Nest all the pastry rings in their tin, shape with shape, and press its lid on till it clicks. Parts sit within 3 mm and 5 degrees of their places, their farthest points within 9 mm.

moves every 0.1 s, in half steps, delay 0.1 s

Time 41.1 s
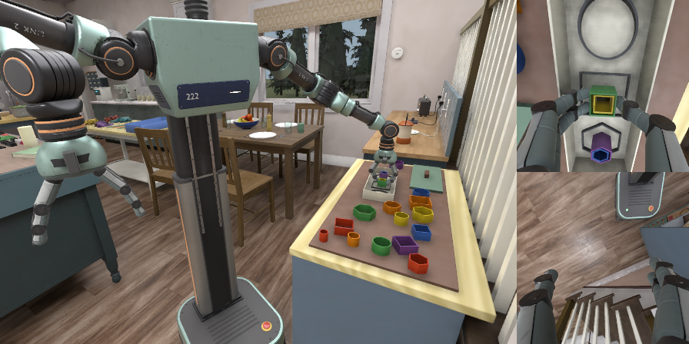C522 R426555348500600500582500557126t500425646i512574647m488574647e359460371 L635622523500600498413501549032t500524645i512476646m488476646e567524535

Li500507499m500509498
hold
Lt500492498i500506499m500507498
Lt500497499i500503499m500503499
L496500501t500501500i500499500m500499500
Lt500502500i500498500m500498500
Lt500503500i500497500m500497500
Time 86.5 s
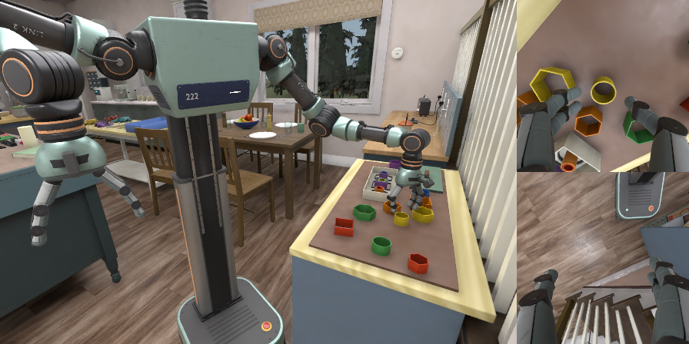C522 R426556347500600500582500557126t500425646i512574647m488574647e359460371 L619615448499600501404500472062t500540645i512461647m488461647e560547501

hold
hold
hold
hold
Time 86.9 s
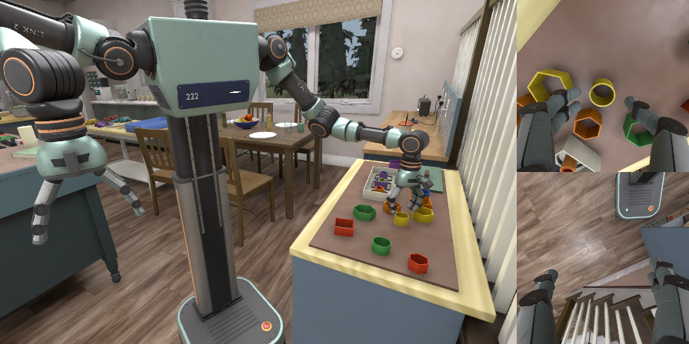C522 R426555348500600500582500557126t500425646i512574647m488574647e359460371 L619615448500600500404500473062t500540645i512461647m488461647e560547501

L501498502
L501508502t500492500i500508500m500508500
L499526502t500488500i500512500m500512500
L499538502t500488500i500512500m500512500
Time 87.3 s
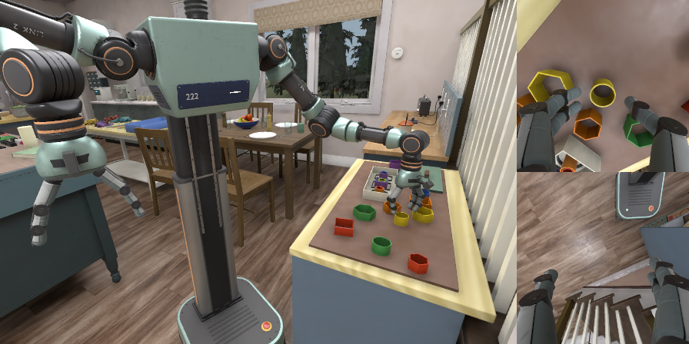C522 R426555348500600500582500557126t500425646i512574647m488574647e359460371 L619617448500600500404500472055t500537646i512465647m488464647e560547500

L499536502t500497500i500502500m500502500
L499524502t500494499i500505499m500505499
L499510502502500499500t500498500i500502500m500502500
Lt500494499i500506499m500505499
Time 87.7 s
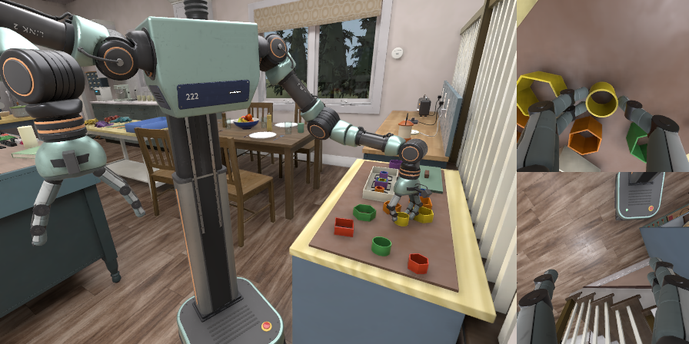C522 R426555348500600500582500557126t500425646i512574647m488574647e359460371 L619623448500600500404500472041t500529645i512472647m488471647e559548498

L498498501500500500500t500491497i500508498m500507498
L498490501t500489497i500508498m500508498
L501476502t500489497i500509498m500509498
L500454506500504500500
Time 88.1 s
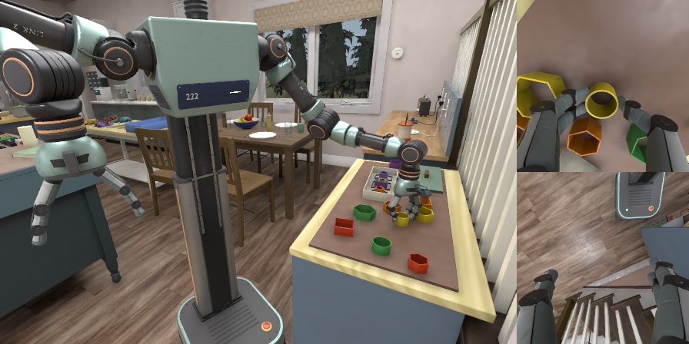C522 R426555348500600500582500557126t500425646i512574647m488574647e359460371 L619622448500600500404500472036t500527645i512474646m488473646e559548498

L499434511500510500500
L501434527500510500500i500508498
L503456551
L505480577
